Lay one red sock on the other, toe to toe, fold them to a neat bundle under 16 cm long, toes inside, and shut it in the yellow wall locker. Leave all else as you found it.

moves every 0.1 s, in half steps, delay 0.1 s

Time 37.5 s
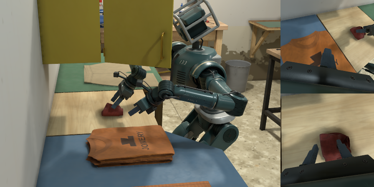C521 R465686691439579507490484598057e485624759 L489661613435564540552500585000e598645599

R500536500 L500500500500502500500
R500534500
R500532500
R500530500
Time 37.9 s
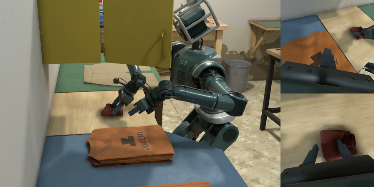C521 R464694690439579507490484598057e485628757 L489661613435564541553500585000e598645599

R500526500
R502516500
R502512500500498498481 L500500500
R500510508
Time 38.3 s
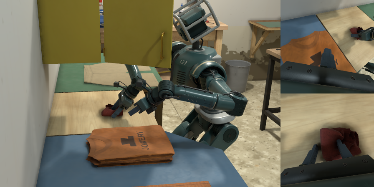C521 R464697690438578507490484598058e485630756 L489661613435564541553500585000e598645599

R499508516497500496465
R499510518
R499510518497500496490
R497510519497500496490
